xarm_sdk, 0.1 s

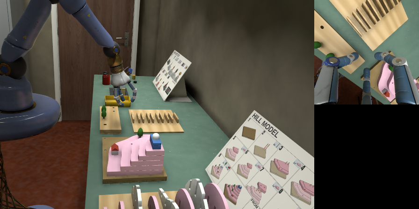R 525 69 152, 29 1 -96, 33 -94 8, 45, tips 0 -30 147, 26 15 147, -26 16 146. Base. Camera 389 -1132 617, 22 90 -36, 98 -20 9
arm.set_servo_cartesian([524.8, 69.4, 152.0, 174.9, -16.0, 20.7])
arm.set_gripper_position(268)
arm.move_thumb(0.0, -30.5, 146.7)
arm.move_index(26.2, 15.0, 146.5)
arm.move_middle(-26.2, 15.5, 146.3)
base.move(0.0, 0.0, 0.0)

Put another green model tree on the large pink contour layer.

arm.set_servo_cartesian([493.6, 115.1, 146.7, 175.9, -12.5, 21.9])
arm.set_gripper_position(269)
arm.move_thumb(0.0, -30.8, 146.7)
arm.move_index(26.6, 15.6, 146.5)
arm.move_middle(-26.2, 15.6, 146.2)
base.move(0.0, -0.1, 0.0)
